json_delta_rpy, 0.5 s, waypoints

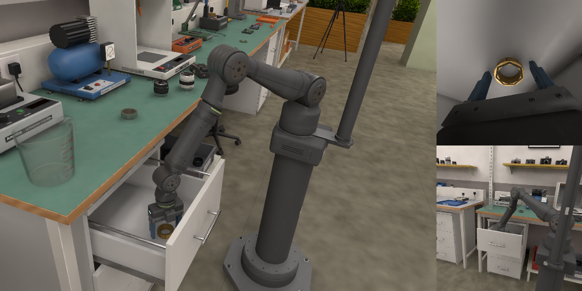R 291 537 580, 0 0 -100, -52 -85 0, 83. Camera -186 1242 1424, 35 -79 -50, -89 -45 9

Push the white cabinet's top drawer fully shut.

{"arm": {"position": {"x": -8.6, "y": -0.7, "z": 80.3}, "rotation": {"roll": 0.1, "pitch": -0.1, "yaw": 0.0}, "grip": 0.39}}
